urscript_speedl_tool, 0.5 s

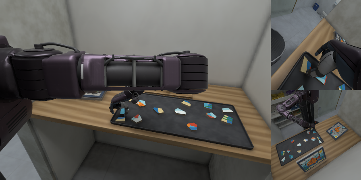R -74 442 555, -2 100 1, -97 -3 25, 30, tips 13 10 105, 13 69 106, 6 36 62, -8 33 55, -18 33 50. Base. Camera 1307, 0 50 87, 100 0 0

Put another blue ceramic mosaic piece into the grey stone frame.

speedl(in_tool([0.005, -0.013, 0.014, 0.00, -0.01, -0.01]), a=5)
rq_move(160)
set_thumb([0.000, 0.000, 0.000])
set_index([0.000, 0.000, 0.000])
set_middle([0.000, 0.000, 0.000])
set_ring([0.000, 0.000, 0.000])
set_little([0.000, 0.000, 0.000])
set_base([0.000, 0.000, 0.000])
